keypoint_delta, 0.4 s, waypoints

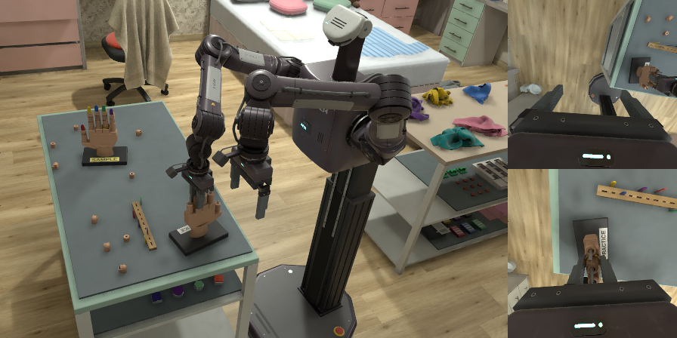R -83 969 1132, 0 100 0, -62 0 79, 28. L 56 712 859, 0 100 0, -51 0 86, 110. Base. Camera 1978, 6 59 81, 99 -10 0

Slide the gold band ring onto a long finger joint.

R500502500482500522516500479 L500500500 B500500500
